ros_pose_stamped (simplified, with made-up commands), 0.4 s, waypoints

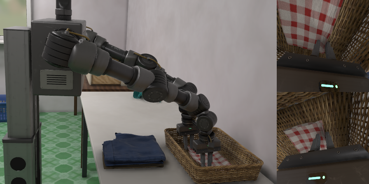R 676 -109 32, 11 1 -99, -99 -11 -11, 19. L 653 95 32, 11 1 -99, -99 -11 -11, 19. Base. Camera 190 -1330 666, 13 96 -24, 99 -12 6
right_pose: {position: {x: 0.6758, y: -0.1087, z: 0.0320}, orientation: {x: -0.744, y: 0.666, z: -0.037, w: 0.040}}
right_gripper: {position: 0.0186}
left_pose: {position: {x: 0.6530, y: 0.0949, z: 0.0316}, orientation: {x: -0.745, y: 0.665, z: -0.037, w: 0.042}}
left_gripper: {position: 0.0191}
base: {forward: 0.0000, left: 0.0000, turn_left: 0.000}

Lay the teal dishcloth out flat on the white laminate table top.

right_pose: {position: {x: 0.6461, y: -0.1122, z: 0.0329}, orientation: {x: -0.745, y: 0.667, z: -0.002, w: 0.003}}
right_gripper: {position: 0.0226}
left_pose: {position: {x: 0.6223, y: 0.0925, z: 0.0316}, orientation: {x: -0.747, y: 0.664, z: 0.000, w: -0.001}}
left_gripper: {position: 0.0228}
